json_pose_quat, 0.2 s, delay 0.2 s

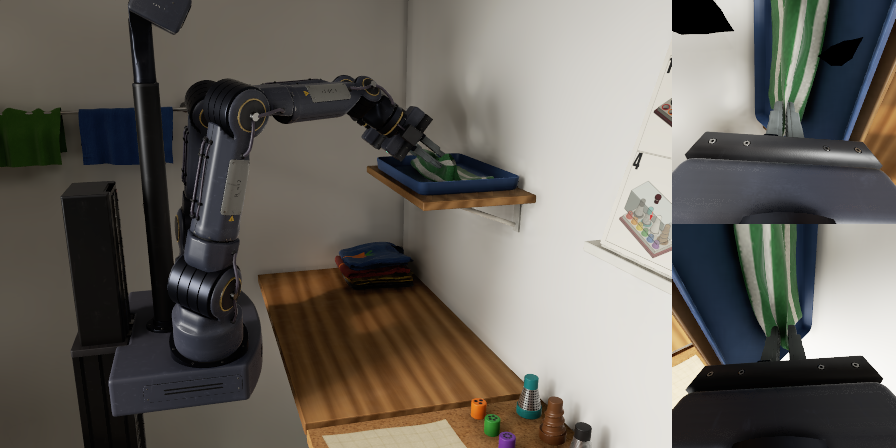R 581 -79 491, 78 -7 -62, 62 0 79, 11. L 580 79 491, 78 -13 -61, -62 0 -79, 4. Base. Camera 59 -1348 729, 21 94 -27, 97 -22 -1
{"right": {"position": [0.581, -0.079, 0.491], "rotation": [0.330, 0.645, 0.626, 0.288], "gripper": 0.011}, "left": {"position": [0.580, 0.079, 0.491], "rotation": [0.267, -0.616, 0.653, -0.349], "gripper": 0.004}, "base": [0.000, 0.000, 0.000]}

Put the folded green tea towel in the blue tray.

{"right": {"position": [0.560, -0.080, 0.471], "rotation": [0.302, 0.660, 0.638, 0.257], "gripper": 0.007}, "left": {"position": [0.560, 0.079, 0.471], "rotation": [0.237, -0.631, 0.665, -0.320], "gripper": 0.001}}
